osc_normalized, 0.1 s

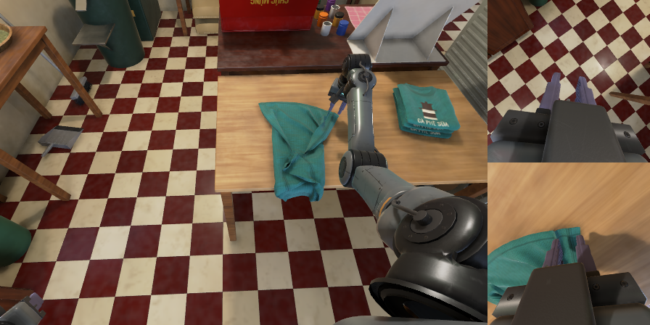R 327 -811 829, 2 -12 -99, -99 -12 -1, 26. L 556 223 933, 57 -2 -82, -10 -99 -5, 28. Base. Head -52 58. Camera 203 -55 1496, 33 -42 -85, -79 -62 0

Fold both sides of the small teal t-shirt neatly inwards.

[0.000, 0.000, -0.036, 0.011, 0.011, 0.000, 0.46, 0.000, 0.000, 0.000, 0.000, 0.000, 0.000, 0.39, 0.000, 0.000, 0.000, 0.000, 0.000]
